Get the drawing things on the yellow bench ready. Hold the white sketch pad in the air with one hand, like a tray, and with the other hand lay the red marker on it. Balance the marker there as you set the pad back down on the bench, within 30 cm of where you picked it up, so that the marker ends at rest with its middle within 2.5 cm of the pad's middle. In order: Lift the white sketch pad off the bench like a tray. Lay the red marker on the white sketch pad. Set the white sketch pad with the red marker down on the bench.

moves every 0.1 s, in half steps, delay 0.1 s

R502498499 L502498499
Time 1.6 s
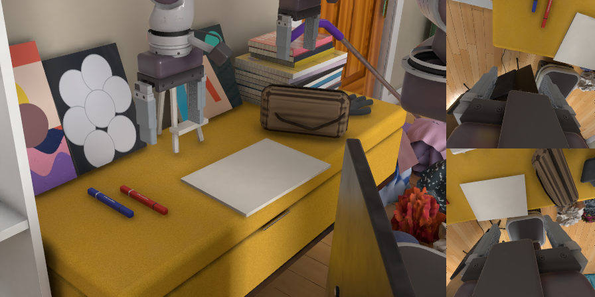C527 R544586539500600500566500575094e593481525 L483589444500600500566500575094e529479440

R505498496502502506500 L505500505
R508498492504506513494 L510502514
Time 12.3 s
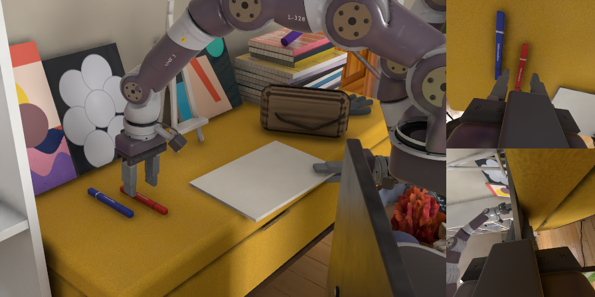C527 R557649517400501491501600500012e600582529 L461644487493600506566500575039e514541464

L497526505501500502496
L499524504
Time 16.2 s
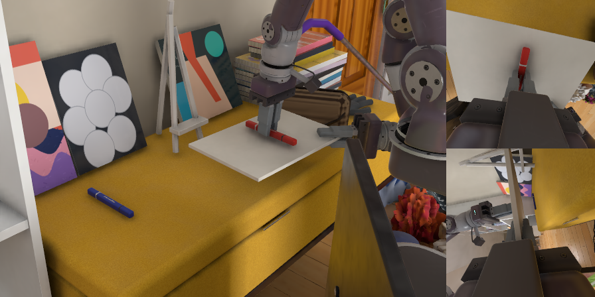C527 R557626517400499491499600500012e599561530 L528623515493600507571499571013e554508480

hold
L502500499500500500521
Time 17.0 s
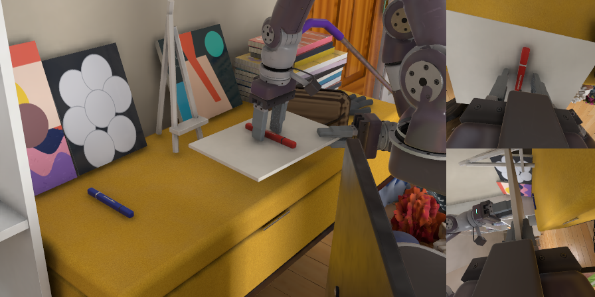C527 R557626517400499491499600500012e599561530 L528623515493599507571500571049e554508480

L501460498
L499452498500500500516
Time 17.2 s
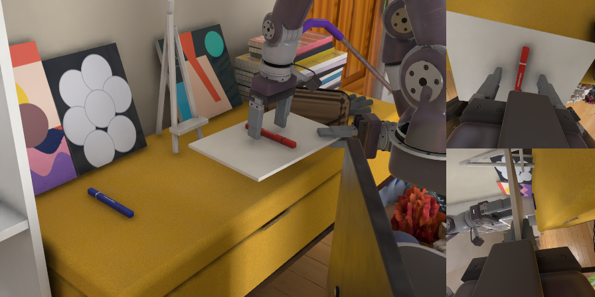C527 R557626517400499491499600500012e599561530 L528620515493600507571500571079e555506478

L500456500
L502468499
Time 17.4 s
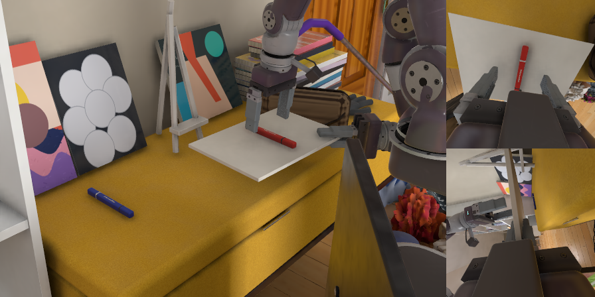C527 R557626517400499491499600500012e599561530 L528615515493599508571500571093e557503476

L502482499
hold
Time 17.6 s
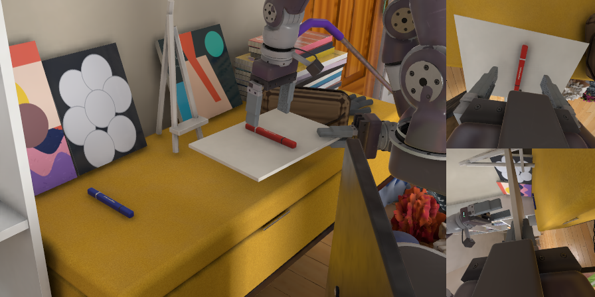C527 R557626517400499491499600500012e599561530 L528613515493599508571500571093e557502475

hold
hold
R502504499
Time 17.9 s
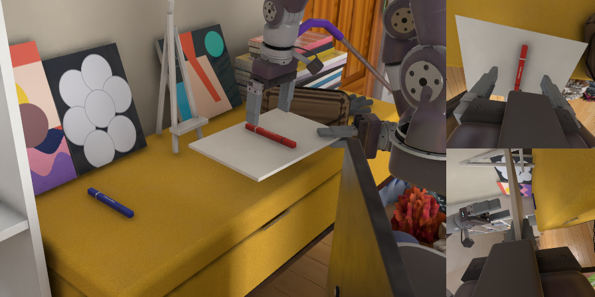C527 R557626517400499491499600500012e599561530 L528613515493599507571500571093e557502475

R500514500
R500528500 L500504500
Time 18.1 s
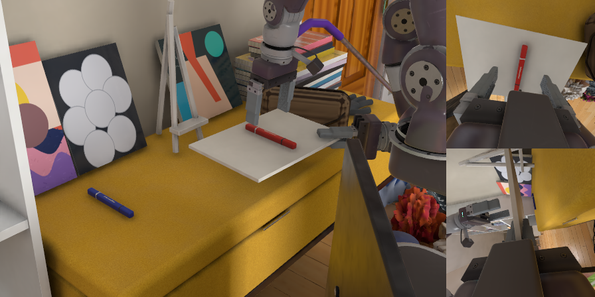C527 R557628517400499491499600500012e599563530 L528613515493599507571500571093e557502475

R502542499501498502500 L500512500498500501500
R502552499 L502524499
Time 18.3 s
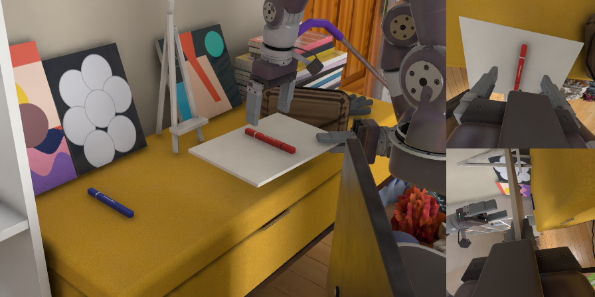C527 R557632517401499490499600500012e599567530 L528614515493600507571500571093e557503476

R502558499500500500500 L502536499498500499500
R501556498 L501548498
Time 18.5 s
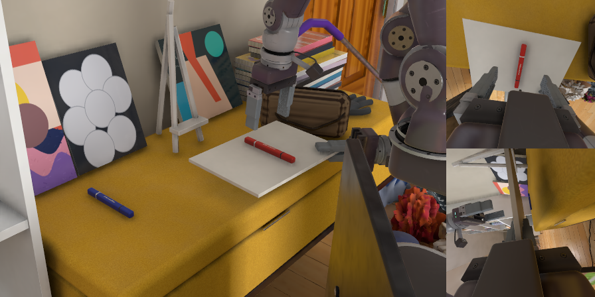C527 R557639517401499490499600500012e600573530 L528618515493600506571500571093e556505478

R501550498 L501560498497500497500
R502538499 L501568498
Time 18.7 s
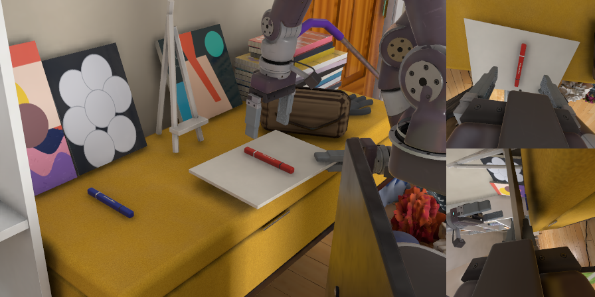C527 R557644517401499490499600500012e600579530 L528624515495600505571500571093e553509481

R502526499 L500570500498502499500
R500516500 L501562498498502499500
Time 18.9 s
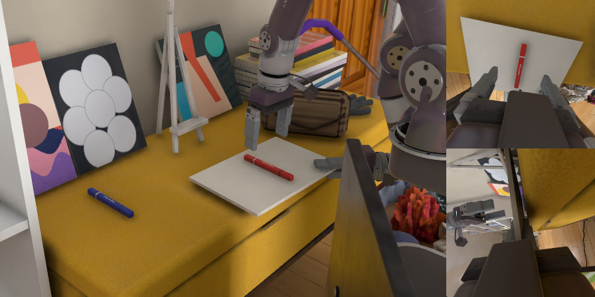C527 R557648517401499490499600500012e600582530 L528632515495600504571501570093e551514484

R500512500 L501550498
R500506500 L502538499
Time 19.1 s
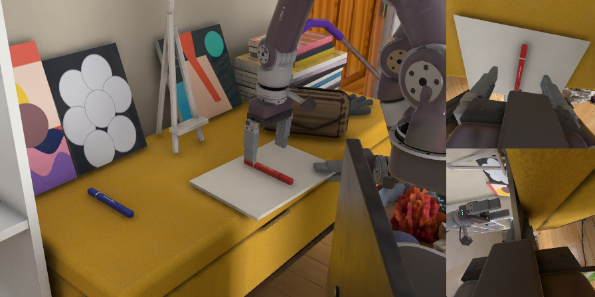C527 R557649517401499490499600500012e601583530 L528638515496600503571501570093e549518487

R500502500502500499510 L502530499500500500500
R500498500 L502526499
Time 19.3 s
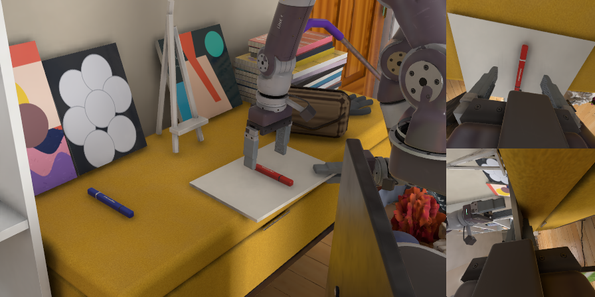C527 R557650517401500490500600500016e601583530 L528641515496600503571501570093e548521488

R500498500500500500524 L500522500
L500518500
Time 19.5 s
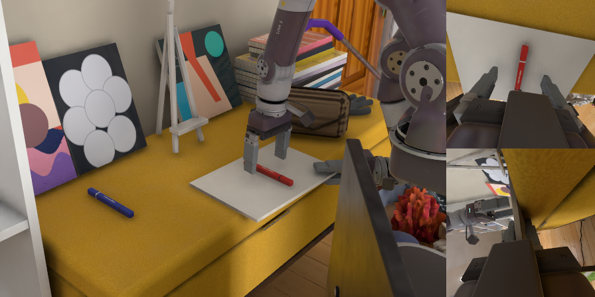C527 R557649517401500490500600500040e601583530 L528644515496600503571501570093e547523489

L500514500
hold
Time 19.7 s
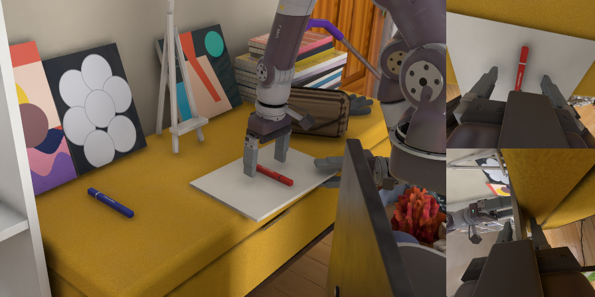C527 R557649517401500490500600500040e601583530 L528646515496600503571501570093e547525489

hold
hold
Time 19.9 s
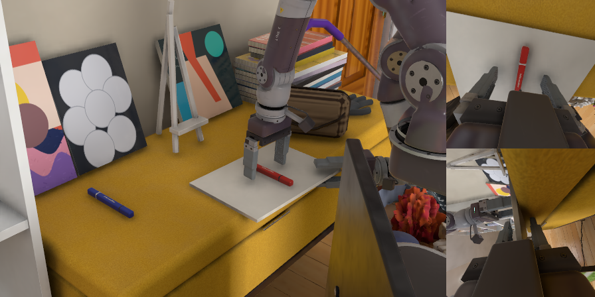C527 R557649517401500490500600500040e601583530 L528646515496600503571501570093e547525490

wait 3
L499498498
hold
hold
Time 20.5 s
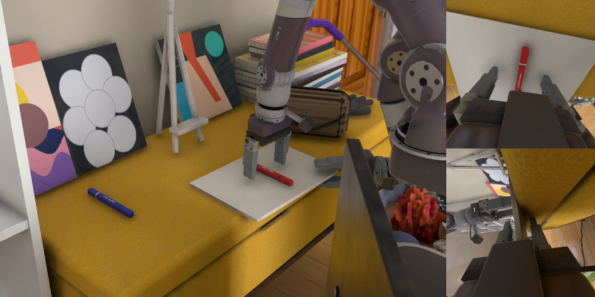C527 R557649517401500490500600500040e601583530 L528646514496600503571501570093e547525489

hold
L502506499
L502518499
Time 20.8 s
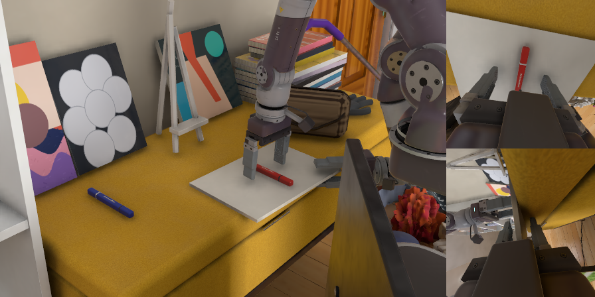C527 R557649517401500490500600500040e601583530 L528646515496600503571501570093e547525490

L499522498
L499514498
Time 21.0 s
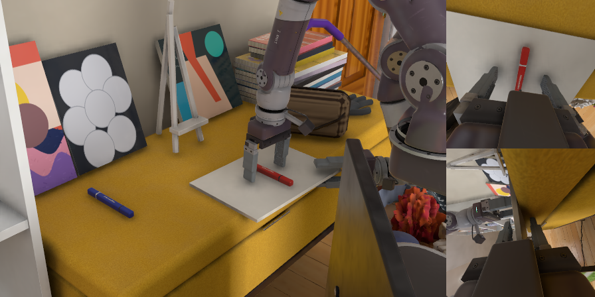C527 R557649517401500490500600500040e601583530 L528648515496600503571501570094e546527490

L499510498
L499508498
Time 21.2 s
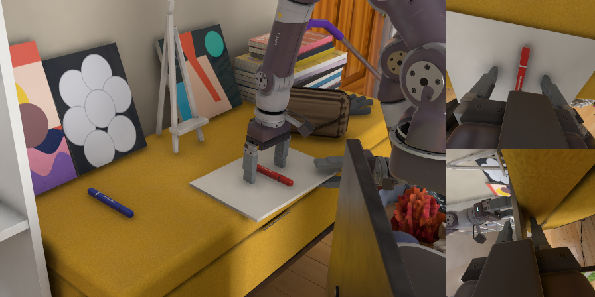C527 R557649517401500490500600500040e601583530 L528648515497600503571500570093e546527490

L496506501
L490506507
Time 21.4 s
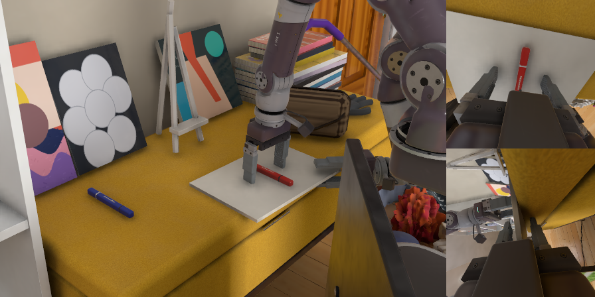C527 R557649517401500490500600500040e601583530 L528648515497600503571500570093e546527490

L478506519
L468504526
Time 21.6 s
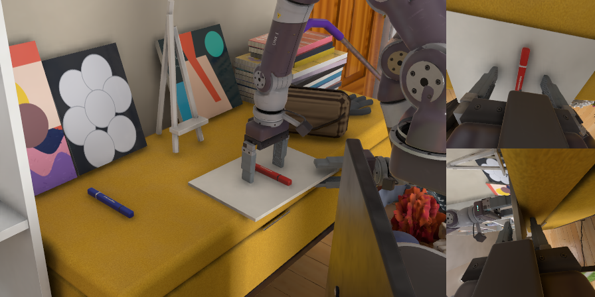C527 R557649517401500490500600500040e601583530 L526648517497600503571500570093e545528491

L463506531
L460506534
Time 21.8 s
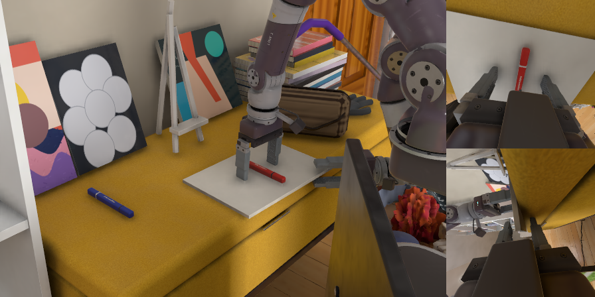C527 R557649517401500490500600500040e601583530 L522648520497600503571500570094e543530491

L463506531
L471506523
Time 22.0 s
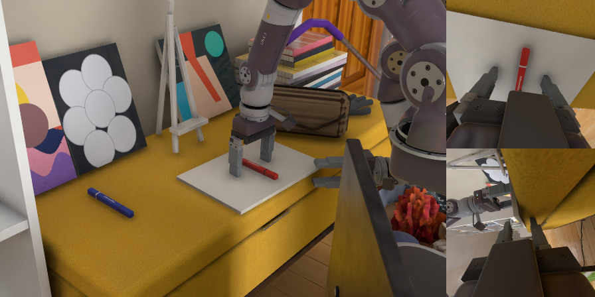C527 R557649517401500490500600500040e601583530 L518648523497600503572500570094e542532492

L483504513
hold
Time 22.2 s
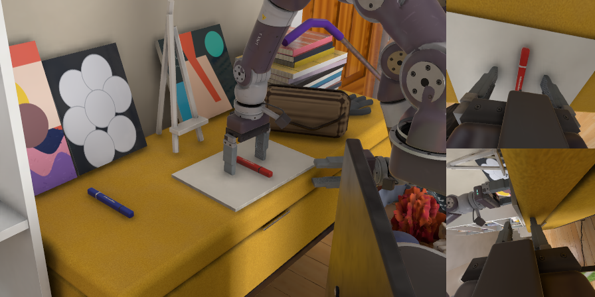C527 R557649517401500490500600500040e601583530 L516648525497600503571500570094e541533493

L498506501
hold
hold
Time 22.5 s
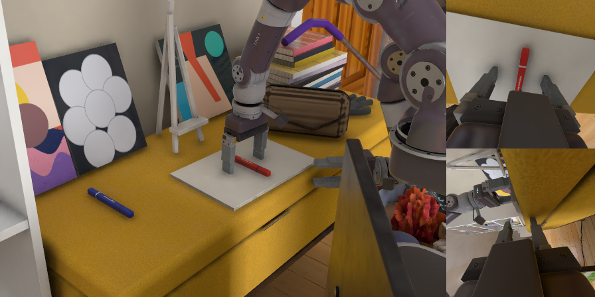C527 R557649517401500490500600500040e601583530 L516648525497600503571500570094e541533493

R511488501500500500506 L499488498
R521472502500500500525 L499466498
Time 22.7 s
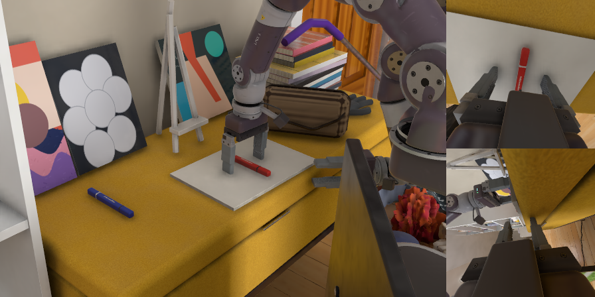C527 R558649517401500490500600500046e601583530 L516648525497600503571500570093e541533492

R529442500 L500428500
R529418500501500502521 L500400500
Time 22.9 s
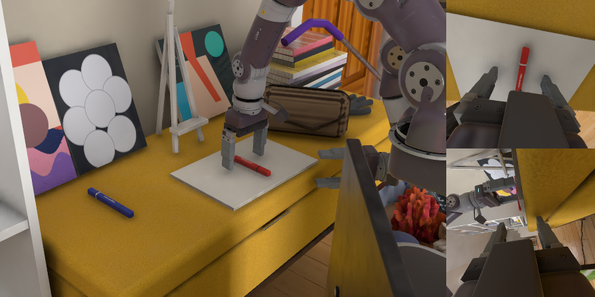C527 R560644518401500490500600500065e602578532 L516642525496600503571500570093e543528491

R523402502501500502500 L500386500
R515402502501500502508e494416524 L500390500e517458481
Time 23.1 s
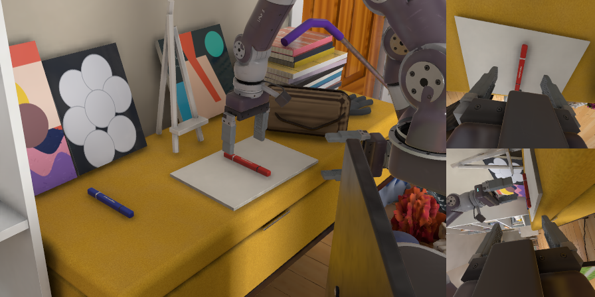C527 R563634518400500490500600500086e603569534 L516630525496600503571501570093e546519487

R508422500 L502412499
R504448499 L501442498
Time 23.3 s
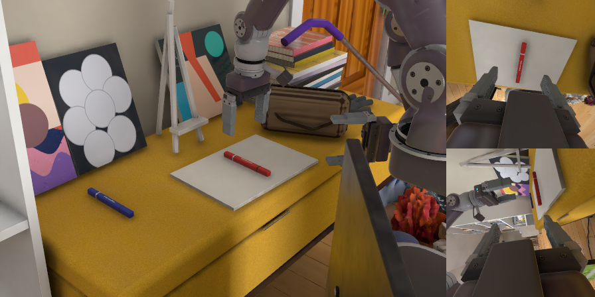C527 R564625518400501490501600500094e602561536 L516621525496600503571501570093e548514484

R502472499 L501470498
hold
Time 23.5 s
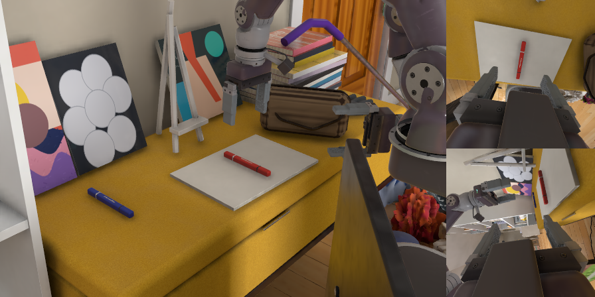C527 R564622518400500490500600500094e602558537 L516617525496600503571501570093e549512483

hold
L500498500
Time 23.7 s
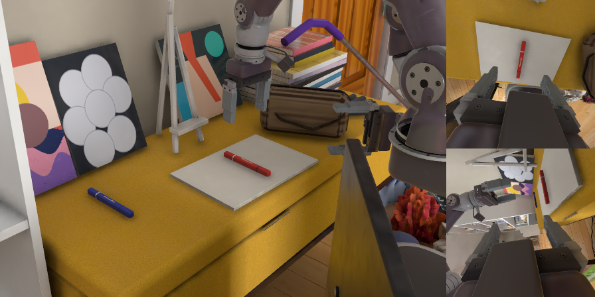C527 R564622518400500490500600500094e602558537 L516617525496600503571501570093e549512483

hold
hold
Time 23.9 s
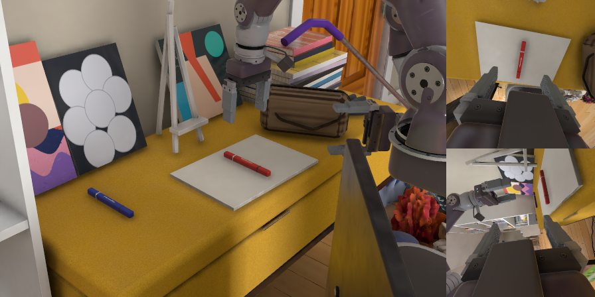C527 R564622518400500490500600500094e602558537 L516617525496600503571501570093e549512483

hold
hold
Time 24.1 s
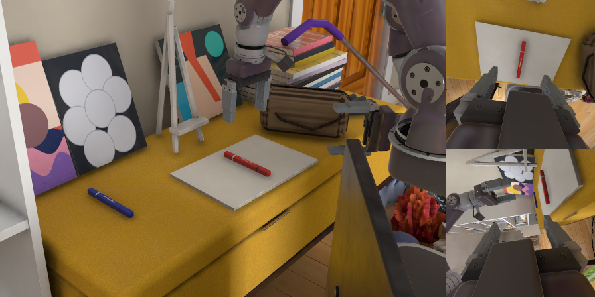C527 R564622518400500490500600500094e602558537 L516617525496600503571501570093e549512483

hold
hold
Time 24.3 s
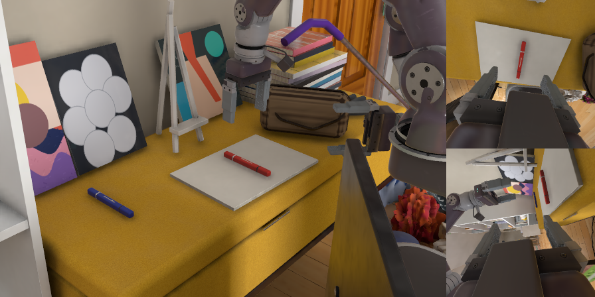C527 R564622518400500490500600500094e602558537 L516617525496600503571501570093e549512483

hold
hold
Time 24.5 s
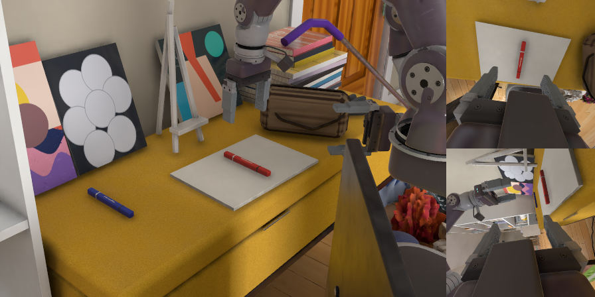C527 R564622518400500490500600500094e602558537 L516617525496600503571501570093e549512483

done
